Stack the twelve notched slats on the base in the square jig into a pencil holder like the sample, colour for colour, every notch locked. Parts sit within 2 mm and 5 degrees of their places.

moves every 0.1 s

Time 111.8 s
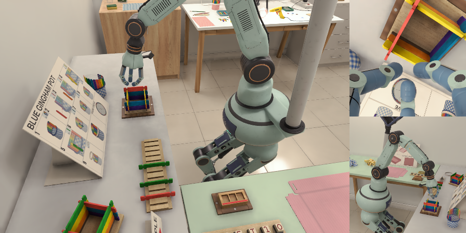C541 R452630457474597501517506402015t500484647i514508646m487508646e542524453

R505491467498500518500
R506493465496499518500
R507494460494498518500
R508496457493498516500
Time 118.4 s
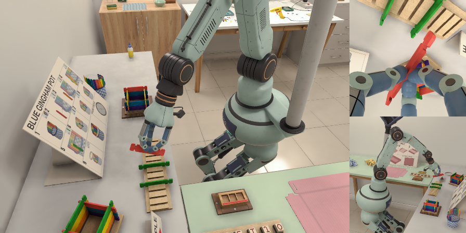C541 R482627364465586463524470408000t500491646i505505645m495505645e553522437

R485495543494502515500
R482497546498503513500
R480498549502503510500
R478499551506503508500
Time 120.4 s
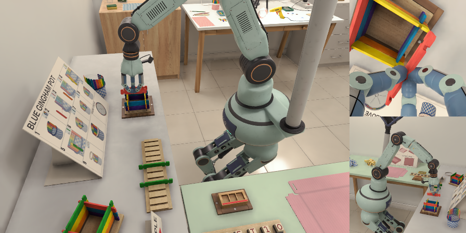C541 R458633446496600500518501402000t500491646i505505645m495505645e536528450

R502517504500500495500
R501513501
R501506500
hold
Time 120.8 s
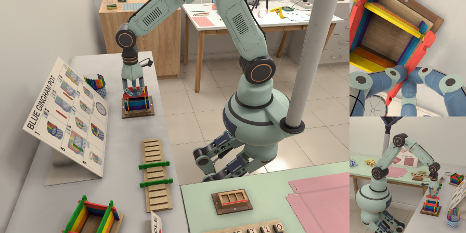C541 R458639447500600500518500402000t500491646i505505645m495505645e532530450

hold
hold
R500503500
R500506501
R500506501
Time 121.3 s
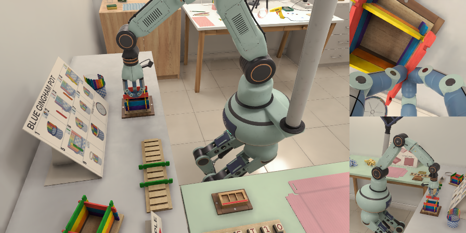C541 R459640447500600500518500402000t500491646i505505645m495505645e532531450

R500506500
R500506500
R500506500
R500507500
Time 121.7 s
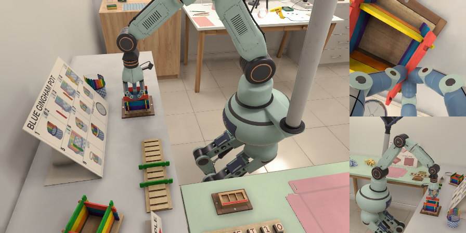C541 R458642447500600500518500402000t500491646i505505645m495505645e531531450

R500507500
R500505500
hold
hold
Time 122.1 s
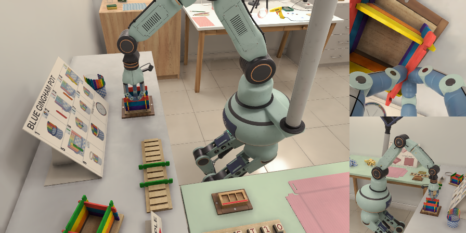C541 R458644447500600500518500402000t500491646i505505645m495505645e530532450

Rt500514492i483489488m517489488
Rt500501500i499500500m501500500
Rt500498500i502501500m498501500
Rt500496500i503502500m497502500
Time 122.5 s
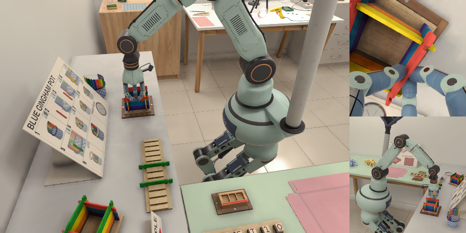C541 R458644447500600500518500402004t500489646i507506646m493507646e530532450

Rt500496499i503501499m497501499
hold
Rt500499500i503501500m498501500
Rt500499501i504501501m497501501
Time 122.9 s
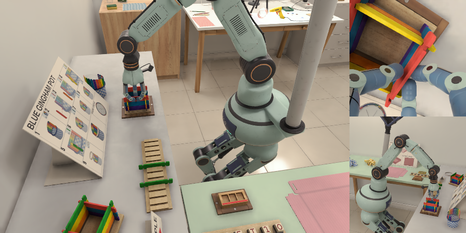C541 R458644447500600500518500402010t500486646i510507645m490508645e530532450

R500494500i504501501m496501501
R500485500
R498478497500500503500t500499500
R495475493500500508500i501500500m499500501
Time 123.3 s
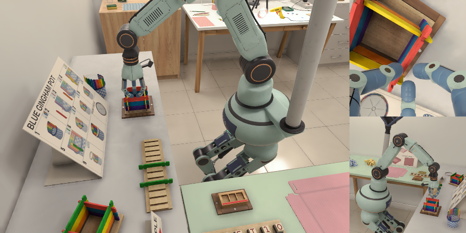C541 R458637447496600500518500402014t500485647i513508646m487508646e533530450

R496477488499500513500
R498480483498500516500i501500500
R501484480498500518500
R503488477497500518500
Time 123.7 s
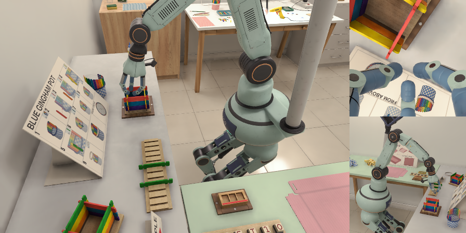C541 R456629439472596497518502402015t500484646i514508646m487508647e545523449

R506491474495499518500
R508493472494499517500
R510494467492499516500
R512496461491498513500
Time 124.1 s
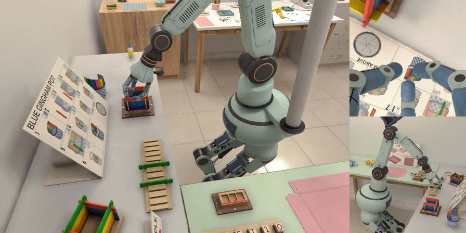C541 R459626425450586488519497402015t500484646i514508646m487508647e556519449

R514498456491498509500
R516500451490498504500
R517501450491498499500
R519501449492497496500
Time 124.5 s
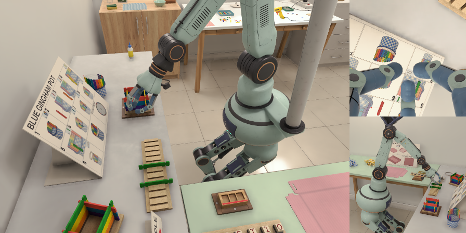C541 R466626405446581476522485404015t500484646i514508646m487508647e559518448

R520500450494497494500
R521501452497498490500
R519504456500498486500
R517507461504498484500
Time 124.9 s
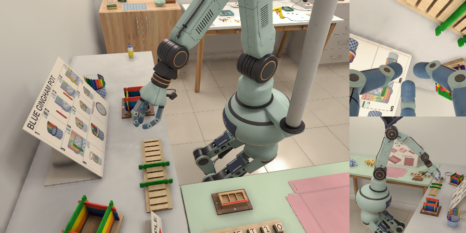C541 R475627385460587472522480405015t500484646i514508646m487508647e557519444

R514509467507498483500
R512511471509499483500
R510514475510499484500
R509517478511499486500
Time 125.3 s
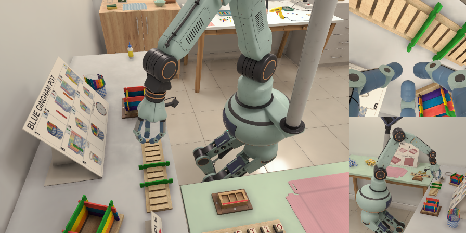C541 R481632373483597485519489403015t500484646i514508646m487508647e547525434

R509521482511500487500
R508526486510500488500
R506528491508500491500
R504529496505500494500
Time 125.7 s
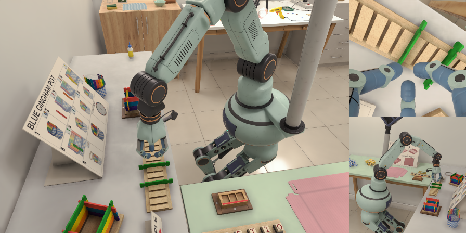C541 R484644368498600499518500402015t500484646i514508646m487508647e538534422

R502526499
R500522500
R500515500500500500500
R500507500
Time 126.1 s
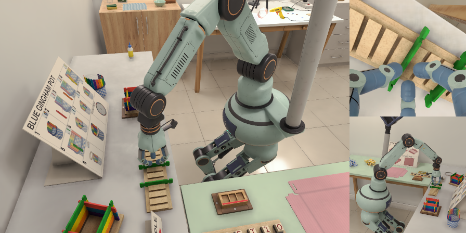C541 R485652368500600500518500402015t500484646i514508646m487508647e534538419

hold
hold
R499504500
R499509500
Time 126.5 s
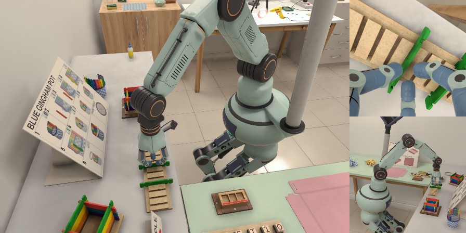C541 R485653368500600500518500402015t500484646i514508646m487508647e534539418

R499511500
R500511501
R500508501
R500506500
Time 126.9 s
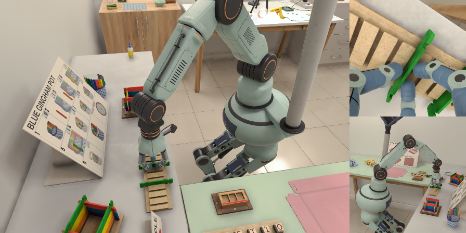C541 R484657368500600500518500402015t500484646i514508646m487508647e532541417

hold
hold
hold
Rt500505500i496498500m504497500
hold
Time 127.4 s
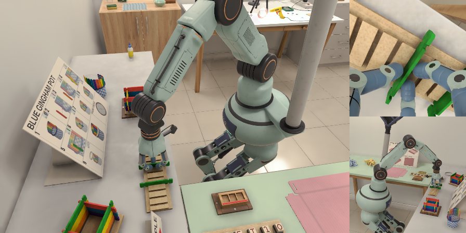C541 R484658368500600500518500402012t500486647i513507646m488507647e532541417

Rt500505500i496498500m505497500
Rt500505500i496497500m505497500
Rt500499500i496497500m501499500
Rt500499500i496497500
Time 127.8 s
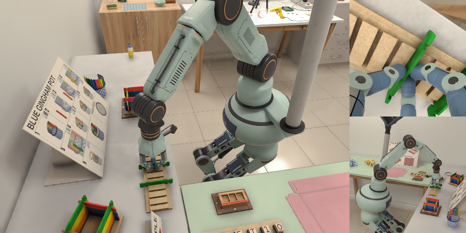C541 R484658368500600500518500402006t500488647i509506647m491506648e532541417

Ri495496499
Rt500507497i494496496m507495496
Rt500518491i481489486m521488486
Rt500527483i472483474m531482474
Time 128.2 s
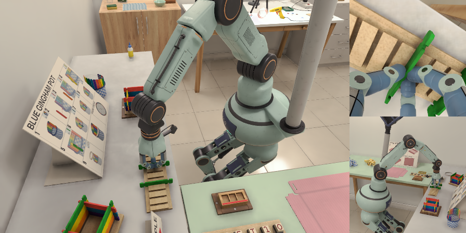C541 R484658368500600500518500402000t500489647i505504646m494504646e532541417

R500495500t500529480i469481470m533481469
R500485500i469481470m532481469
R499474500499500501500
R498466500499501502500
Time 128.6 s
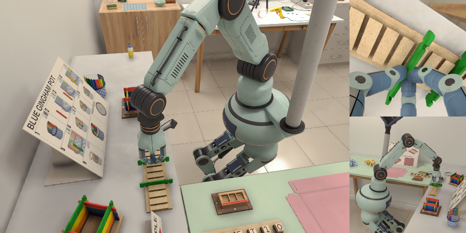C541 R484650368499600499518499402000t500490646i505504645m495504645e534538419

R495461502496502505500
R490462504492504508500
R488467508490507509500
R488473512489508510500
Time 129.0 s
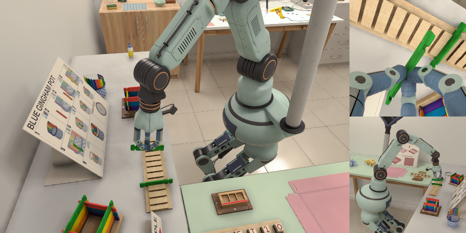C541 R480634370487598488511489401000t500491646i505504645m495504645e542529428

R489478515489508511500
R490482517489509511500
R491486518489510511500
R490488519489510510500
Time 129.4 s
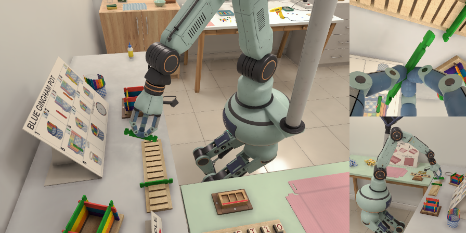C541 R475627378468591475500473404000t500491646i505504645m495504645e550522438

R489490521489510510500
R489492523489511510500
R488494525490512509500
R487495527491513507500
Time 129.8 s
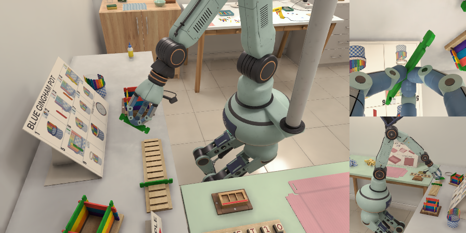C541 R469623388451581468489457410000t500491646i505504645m495504645e557519444

R486497529492514505500
R485499533493516504500
R484500535493516502500
R484500537494517500500
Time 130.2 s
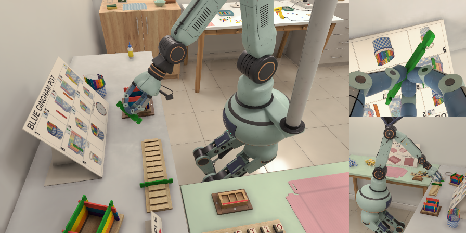C541 R462622401441575472471447420000t500491646i505504645m495504645e559518447

R484500539495517498500
R485500540496517498500
R486500540496517498500
R487500540496517497500
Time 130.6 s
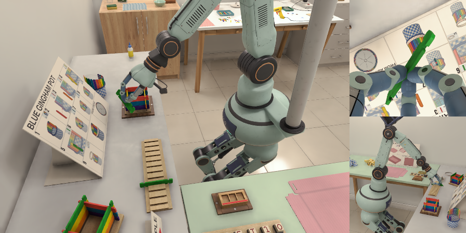C541 R456622418437576481451443434000t500491646i505504645m495504645e559518449

R487500539497516495500
R488500537498515492500
R489501534498514489500
R490501530499513488500
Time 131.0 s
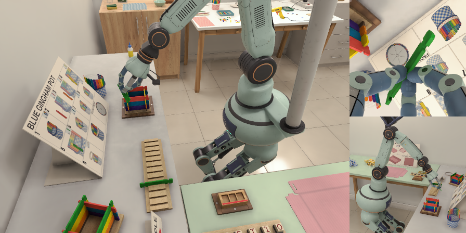C541 R451623433445583491430449450000t500491646i505504645m495504645e556519449

R491502528499513487500
R492503525499512486500
R492503523500511485500
R492504522500510485500
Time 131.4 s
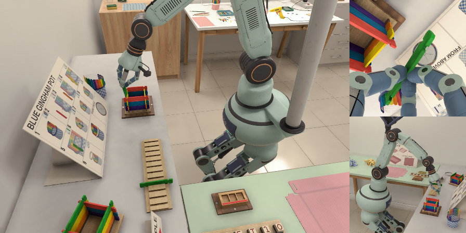C541 R449624444464593498413465464000t500491646i505504645m495504645e548522450

R492505520500510485500
R493506519499509485500
R495507517499508485500
R496508516500507486500
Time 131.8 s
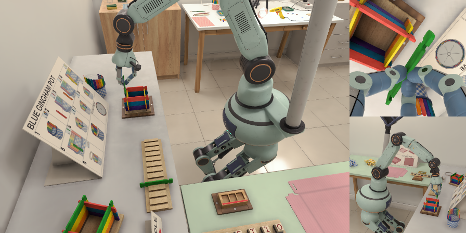C541 R447627453486599500404486476000t500491646i505504645m495504645e536528452

R497510513500506488500
R498513510500504489500
R499515506500503492500
R499516503
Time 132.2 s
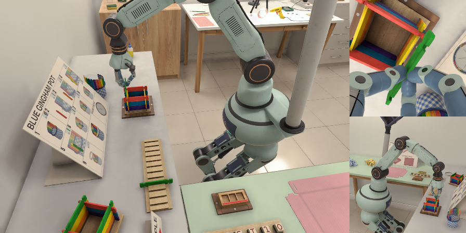C541 R446633456499600500402500482000t500491646i505504645m495504645e527534454

R500512500500500499500
R501506500
R500501500
hold
hold
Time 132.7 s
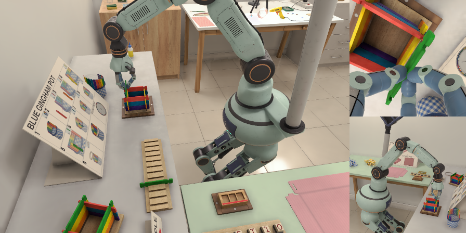C541 R446635456500600500402500482000t500491646i505504645m495504645e525536454

R500503500500501500500
R500505501500502500500
R499506501
R500506500
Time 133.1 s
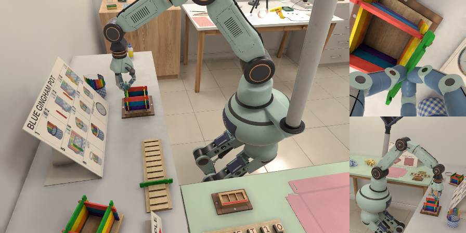C541 R446637457500600500401500483000t500491646i505504645m495504645e524536454

R500506500
R500506500
R500507500
R501507499
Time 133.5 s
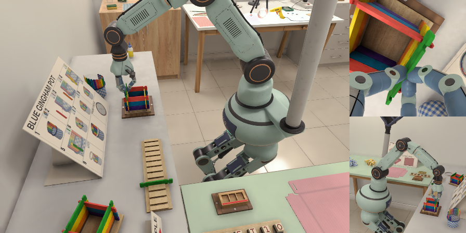C541 R446640457500600500401500483000t500491646i505504645m495504645e523537454

R501505499
hold
hold
Rt500514492i483489487m518489487
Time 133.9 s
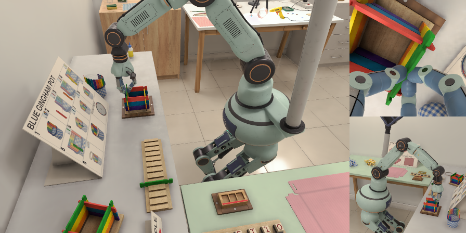C541 R446641456500600500401500483000t500491646i505504645m495504645e523537454

Rt500499500i499500500m501500500
Rt500498500i502501500m498501500
Rt500496500i503502500m497502500
Rt500495500i505503500m494502500
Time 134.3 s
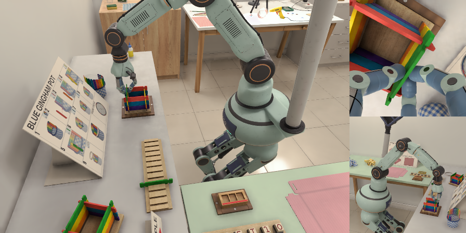C541 R446641456500600500401500483005t500487646i507506646m493506646e523537454

Rt500495500i506502500
Rt500498500m495501500
Rm497501500
R500494500
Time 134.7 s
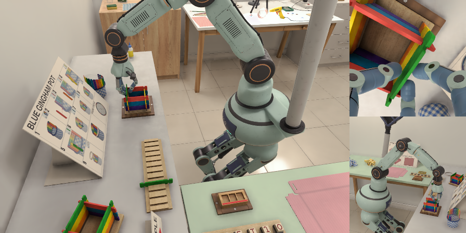C541 R446641456500600500401500483014t500484646i513508646m487508646e523537454

R499485500
R499478497500499504500
R498476492500497508500
R497479487500495512500
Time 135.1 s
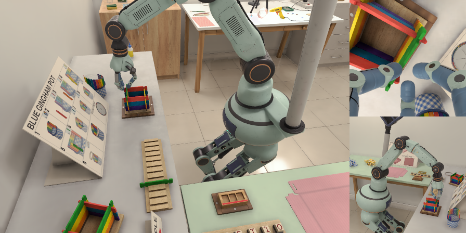C541 R446633455494600500402494481015t500484646i513508646m487508646e528533453

R497483482500493515500
R499486479501492516500
R503489478501491516500
R505491476500490516500
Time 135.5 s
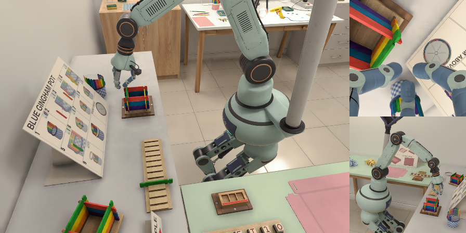C541 R445626446471596499409472470015t500484646i513508646m487508646e540526450

R506493475500490516500
R507494473500489516500
R508495471500489515500
R508497470500488513500
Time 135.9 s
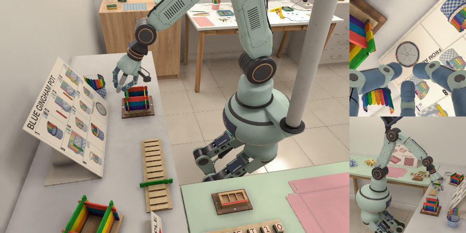C541 R447623434450586493424452456015t500484646i513508646m487508646e550521449

R508498467500487513500
R510498464501486512500
R511499462501486510500
R512500458502485507500
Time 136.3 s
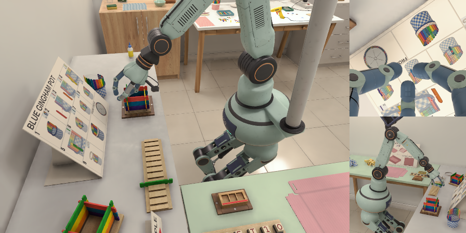C541 R451622419438576483444441442015t500484646i513508646m487508646e554519448

R514500457503484504500
R516500456503484503500
R518500454503483502500
R519501455504483501500
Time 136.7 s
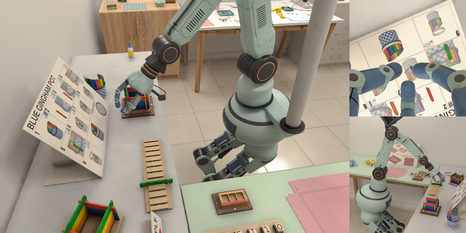C541 R457622401439574472463442428015t500484646i513508646m487508646e555519446

R520501455504483501500
R521501458504484500500
R522500459505484499500
R521501461507484496500
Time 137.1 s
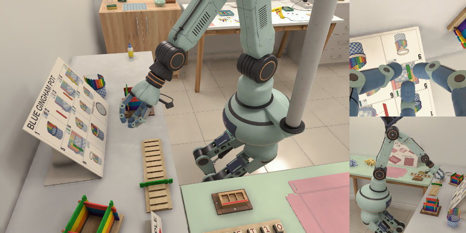C541 R466622382447577464482448417015t500484646i513508646m487508646e555520443

R520502464509485494500
R519504468510487493500
R517505471510488492500
R515507473510488491500
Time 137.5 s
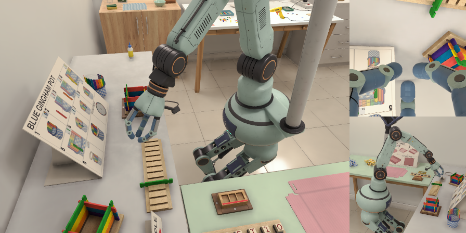C541 R474624368462586467496462408015t500484646i513508646m486508646e552522438

R514509474511488490500
R513510477512490490500
R512512477513490490500
R512515479512491491500
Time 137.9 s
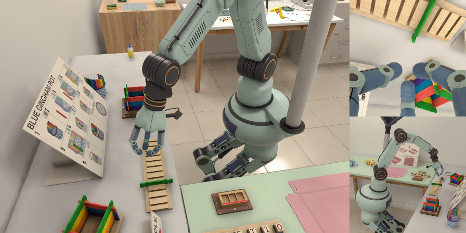C541 R481629358480596479507480402015t500484646i513508646m486508646e545528428

R512518481512492490500
R511521485512493490500
R510527487511493491500
R508530491509495494500
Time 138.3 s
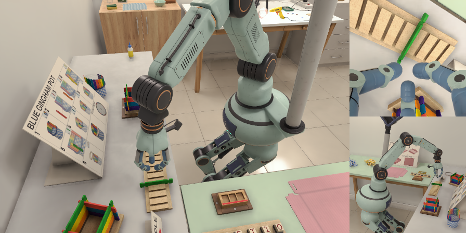C541 R486638351496600495517496401015t500484646i513508646m486508646e538537415

R505530496505498496500
R502527499502500498500
R500523500
R500516500
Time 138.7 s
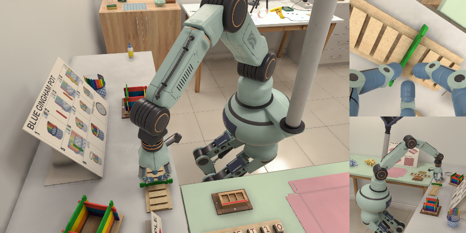C541 R488650350500600500518500402015t500484646i513508646m486508646e534544409

hold
hold
hold
hold
